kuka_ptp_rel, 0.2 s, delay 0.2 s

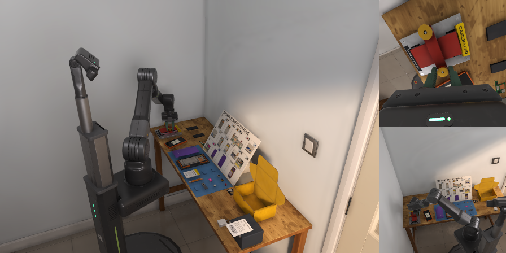R joints -43 60 67 0 53 167, 550 362 61, 0 0 -100, 83 -56 0, 29. Torso joints 502. Base. Camera -641 -1240 1195, 57 66 -49, 75 -66 -1

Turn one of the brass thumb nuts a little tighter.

PTP_REL {A1 0.16, A2 -0.82, A3 -0.17, A4 0.53, A5 0.77, A6 -0.43}
GRIP(50.1)
